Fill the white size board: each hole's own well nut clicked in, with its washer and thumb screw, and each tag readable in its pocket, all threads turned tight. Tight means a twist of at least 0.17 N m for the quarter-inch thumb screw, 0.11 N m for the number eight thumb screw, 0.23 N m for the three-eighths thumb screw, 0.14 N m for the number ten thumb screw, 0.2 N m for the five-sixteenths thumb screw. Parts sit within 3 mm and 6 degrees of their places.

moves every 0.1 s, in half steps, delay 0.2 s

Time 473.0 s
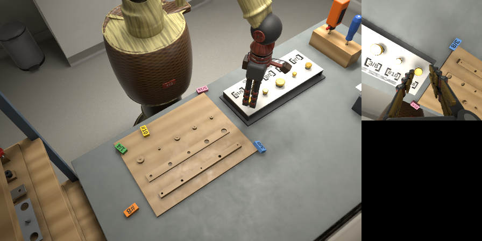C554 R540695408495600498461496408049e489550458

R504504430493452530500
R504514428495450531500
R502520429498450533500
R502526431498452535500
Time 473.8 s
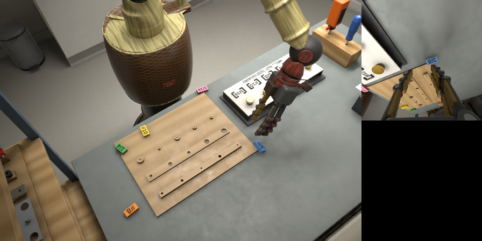C554 R543700382463591479527489404055e507568446

R500516476500482512500
R500512488499490506500
R499508496498496502500
R498504500
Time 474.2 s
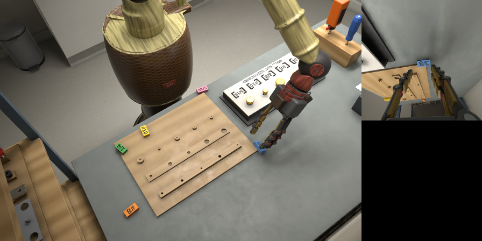C554 R544705374455585473545495411055e513576443

hold
R496498501500500500500
hold
hold
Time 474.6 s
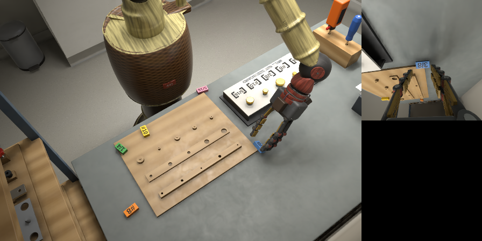C554 R544707373454584472546495412055e514578442

hold
R500500502500498500500
R502504502500496502500
R504512501
R504516499500496502500
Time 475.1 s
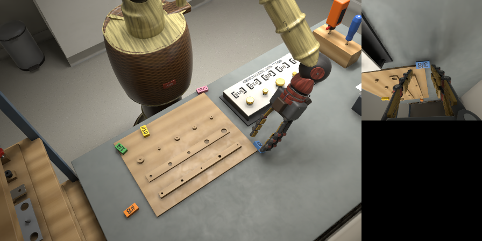C554 R544707373454584472547496412055e514578442

R504518499500496502500
R502516500500496502500
R500512500
R498508500
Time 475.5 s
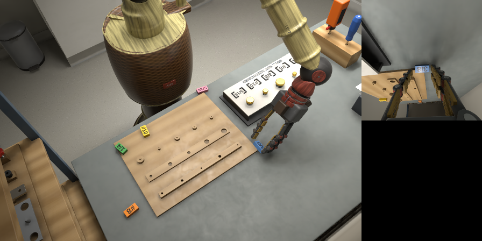C554 R545711373454584471549497413055e516581441

hold
Re512508490
R496496501500500500460
R496498501500500500460
